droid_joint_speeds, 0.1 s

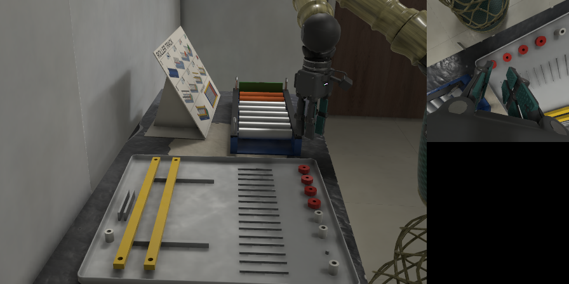R joints 126 38 68 136 -69 -73 -45, 468 -58 903, 1 -2 -100, 72 69 -1, 30. Torso joints 479. Base. Camera 720 989 1335, -1 -91 -41, -100 1 1

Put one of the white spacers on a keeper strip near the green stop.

[-0.13, -0.55, 0.20, -0.27, 0.05, 0.08, -0.27, 0.73, -0.005, 0.000, 0.000, 0.00]
